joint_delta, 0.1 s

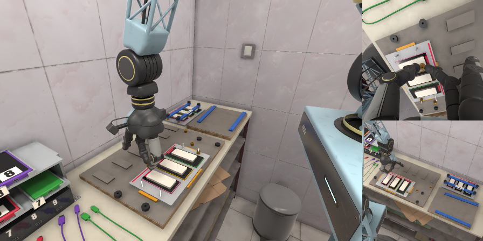R joints -15 32 -14 127 19 23 18, 565 29 94, -1 0 -100, 85 -53 0, 9, tips 0 -18 176, 30 110 169, 0 14 178, -30 109 169. Torso joints 481. Camera 309 418 447, 33 -84 -43, -93 -37 1

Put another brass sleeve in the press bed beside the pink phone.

R485504516495480497477491t500504498i500506495m500495497r500500500
